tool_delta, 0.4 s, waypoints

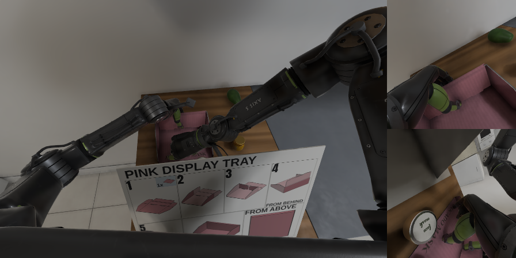R -41 560 277, -14 92 37, -93 0 -36, 50, tips 10 3 124, 11 94 125, 6 43 73, -10 40 65, -22 39 59. L -51 551 424, 26 96 1, 5 0 -100, 38, tips 17 -13 124, 21 -64 126, 4 -66 125, -13 -65 122, -28 -68 109. Base. Head 2 56. Camera 575, 0 83 56, 100 0 0

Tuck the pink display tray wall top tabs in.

R504497511501502500502t505498500i504498501m500500500r500500500l500500499 L498498505504500499479t499497500i500510500m500508500r500510500l500508500 B500500500
